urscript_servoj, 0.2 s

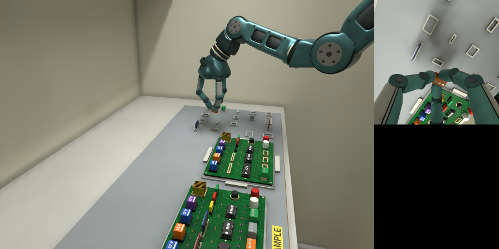R joints 43 30 76 19 -70 151, 486 -334 99, 0 0 -100, -97 26 0, 10, tips 0 -11 151, 11 6 152, -14 8 152. Torso joints 768. Base. Camera 560 524 388, 1 -92 -38, -100 -1 0
servoj([0.7501, 0.5224, 1.3188, 0.3248, -1.2203, 2.6426])
rq_move(238)
set_thumb([0.000, -0.011, 0.151])
set_index([0.011, 0.006, 0.152])
set_middle([-0.014, 0.008, 0.152])
set_torso([0.768])
set_base([0.000, 0.000, 0.0000])

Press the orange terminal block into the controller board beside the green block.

servoj([0.7503, 0.5207, 1.3063, 0.3269, -1.2072, 2.6373])
rq_move(255)
set_thumb([0.000, -0.001, 0.145])
set_index([-0.010, -0.004, 0.139])
set_middle([0.007, -0.003, 0.139])
set_torso([0.792])
set_base([0.000, 0.000, -0.0002])
